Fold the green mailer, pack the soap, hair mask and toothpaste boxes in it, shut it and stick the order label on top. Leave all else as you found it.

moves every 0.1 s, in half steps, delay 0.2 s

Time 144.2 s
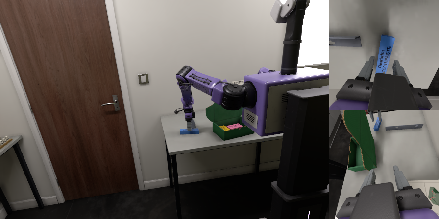C521 R645622608432571482474500597053e713588539 L531664572500600500490500400055e525551510

hold
hold
L500500500500500500497
hold
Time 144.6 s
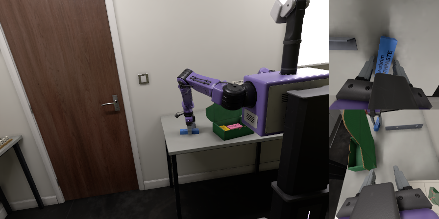C521 R645622608432571482474500597053e713588539 L531670572500600500490500400055e526556512

L500500500500500500497
hold
L499498498500500500497
hold
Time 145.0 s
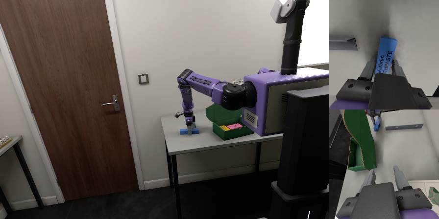C521 R645622608432571482474500597053e713588539 L531670572500600500490500400049e526556512

L500500500500500500497
L500500500
L500500500500500500497
hold
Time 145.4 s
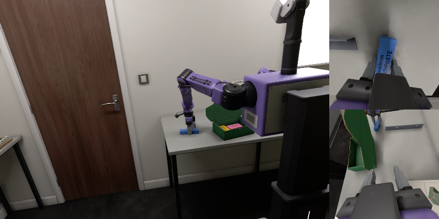C521 R645622608432571482474500597053e713588539 L531670572500600500490500400043e526556512

L500500500500500500497
hold
L500500500500500500497
hold
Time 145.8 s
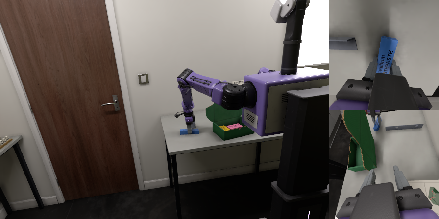C521 R645622608432571482474500597053e713588539 L531670572500600500490500400036e526556512

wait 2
L503456491
L506416477
L516392453
L526402424
L538422402497494499500
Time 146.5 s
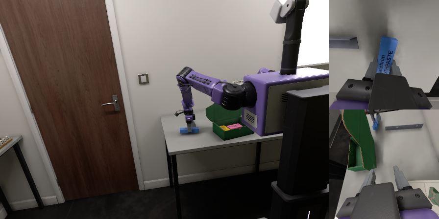C521 R645622608432571482474500597053e713588539 L531661570500600500490500400035e524546508

L542440390496488498500e494418434
L552454388494484499500e503426440
L564460394494484499500
L584466417493484500500
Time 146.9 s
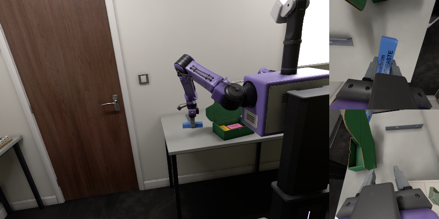C521 R645622608432571482474500596053e713588539 L536649556500600500493500400035e523534499

L605472444492484498500
L621482479492482498500
L629490505493482497500
L632496520494482499500
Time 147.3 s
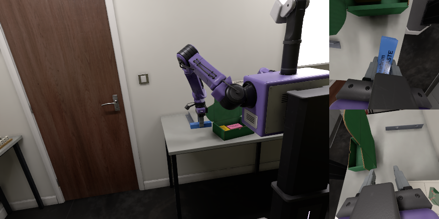C521 R645622608432571482474500596053e713588540 L550642541501600497503497400035e528523494

L630498525494484499500
L630500528494484499500
L629504534494484499500
L627508538494484499500
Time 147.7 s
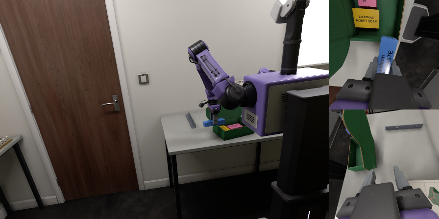C521 R645622608432571482474500597053e713588539 L572641543501600494514494401035e543520503

L624512544494484499500e577538550
L620512545e573542545
L611512543499494498500e566542537
L579508528
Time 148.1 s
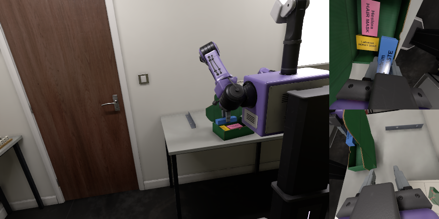C521 R645622608432571482474500597053e713588539 L597643550502599490525490404035e561527514

L544504516
hold
L504498502
hold
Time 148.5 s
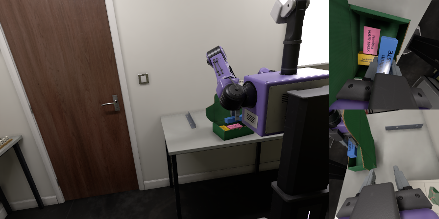C521 R646622608432571482474500597053e713588539 L610644555502599489526489404035e567530517

hold
hold
L505530487
L507560474
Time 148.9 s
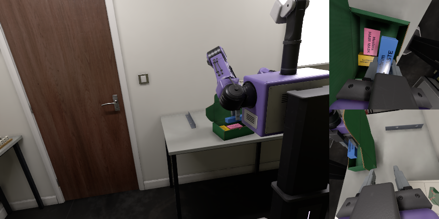C521 R645622608432571482474500597053e713588539 L610644556503599490526489404035e568531517

L507582471500502500500
L507578481
L505568489
L503558491
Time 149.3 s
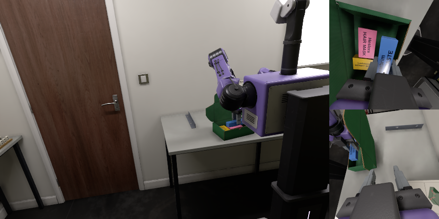C521 R645622608432571482474500597053e713588539 L611652552503599490526489404035e571534519

L501548494
L501540497
L499528498
L499520498
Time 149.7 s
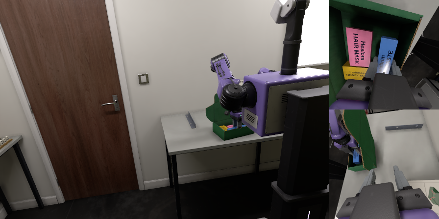C521 R645622608432571482474500597053e713588539 L612664551503599490525489404035e574541523

hold
L500504500
hold
hold
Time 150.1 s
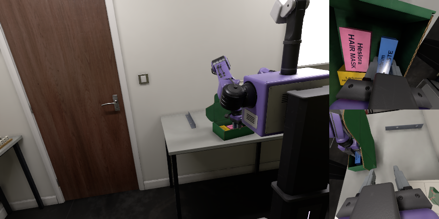C521 R645622608432571482474500597053e713588539 L612668551503599490525490404035e575544524

hold
L500500500500500500506
hold
hold
hold
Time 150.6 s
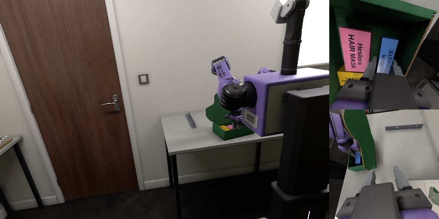C521 R645622608432571482474500597053e713588539 L612668551503599490525490404041e575544524

L499492498
L499478498
L499452503
L498418508
L497394517
L492384527
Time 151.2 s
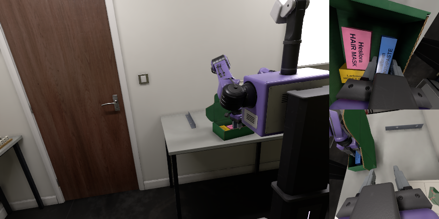C521 R645622608432571482474500597053e713588539 L612663551503599490525490404041e573539522

L492406527
L493444519
hold
hold
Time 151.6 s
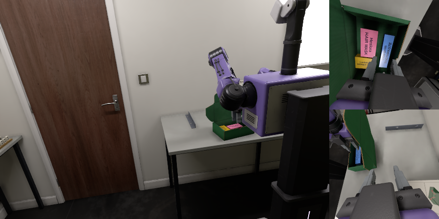C521 R645622608432571482474500597053e713588539 L611646554503600490525490404041e569531517

hold
hold
L466480485502500496500
L432460471505498489504
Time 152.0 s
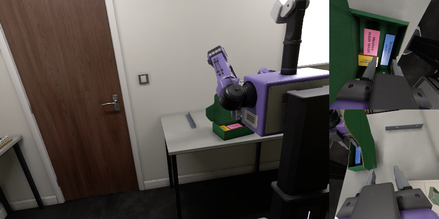C521 R645622608432571482474500597053e713588539 L610644555503599490525490404041e568530517

L407444462509498477500
L403444459512498468500e339466423
L402446465514498459500e320490409
L400452473515498458503e316516392
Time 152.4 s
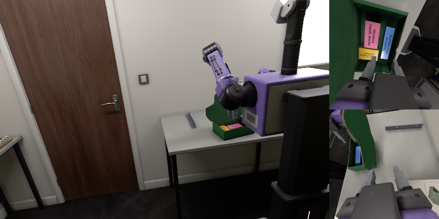C521 R646622608432571482474500597053e713588539 L599637551511599494525491404045e550522508

L398456482517498457500e324544382
L394460489517498457500
L393464502517498457500
L393468517515498458504
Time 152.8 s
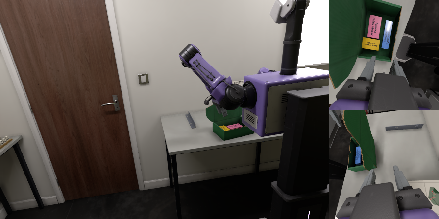C521 R645622608432571482474500597053e713588539 L581628547536593504525495403048e518528487

L404474543516498460500
L414482570515498461500
L432492592513498469500
L451500598508498480500
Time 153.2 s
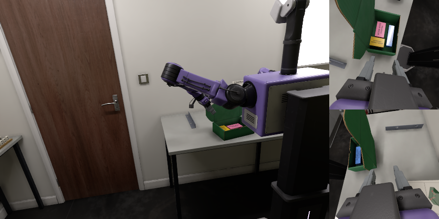C521 R645622607432571482474500597053e713588539 L564622550559580514525498403052e502546472

L473502574505498489500
L489500541
L497498514
hold
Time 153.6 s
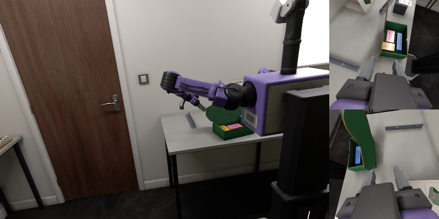C521 R645622608432571482474500597053e713588539 L555622565568571517525499403052e503550479

L500500500
hold
hold
hold
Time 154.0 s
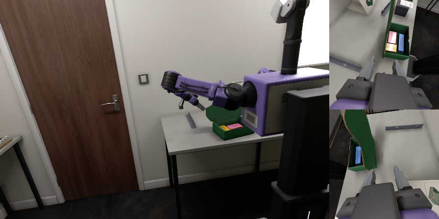C521 R645622608432571482474500597053e713588539 L555622566569571518526500403052e504550480

R497504495 L528494505502500492500
R494510492 L557490512505500482500
R491518487 L586492520506500477500
R490522485 L596496524508500476500
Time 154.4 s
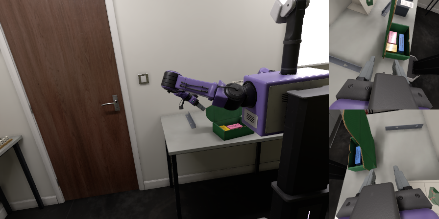C521 R645622607432571482474500597053e713588539 L557621567570569518526500403052e504551482

R489524483 L600502527508500476500
R488526482 L599508525507498478488
R488524482 L591516523504498485500
R488524482 L577518521
